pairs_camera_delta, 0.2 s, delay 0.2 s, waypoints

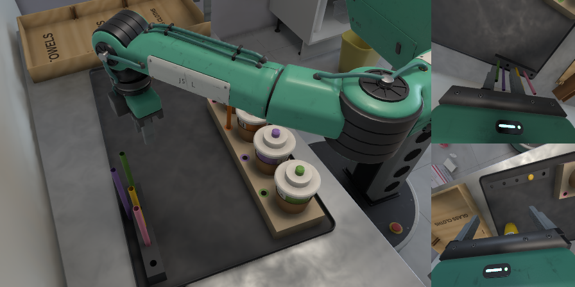R -41 -408 1085, 0 65 76, 30 73 -62, 109. L -140 -23 714, 1 65 76, 55 63 -54, 28. Camera 1516, -1 -65 -76

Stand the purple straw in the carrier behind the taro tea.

R: position x=+0 y=-1 z=+0 rotation rx=-0.2 ry=-0.1 rz=-0.4 | L: position x=-53 y=+51 z=-27 rotation rx=-0.3 ry=+1.8 rz=+2.8
